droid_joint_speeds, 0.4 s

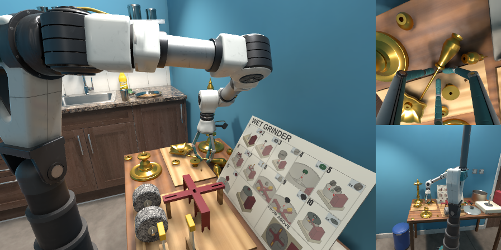R joints 81 58 -110 85 -90 60 38, 513 -324 22, 1 6 -100, -98 20 0, 27, tips 0 -20 200, 17 10 199, -17 10 200. Torso joints 403. Base. Camera -297 -559 509, 87 34 -35, 34 -94 -5

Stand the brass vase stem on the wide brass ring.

[0.34, 0.00, -0.14, 0.18, -0.20, 0.40, 0.28, 0.67, 0.000, -0.039, 0.000, 0.035, 0.020, 0.000, -0.033, 0.019, 0.000, -0.006, 0.000, 0.000, 0.000]
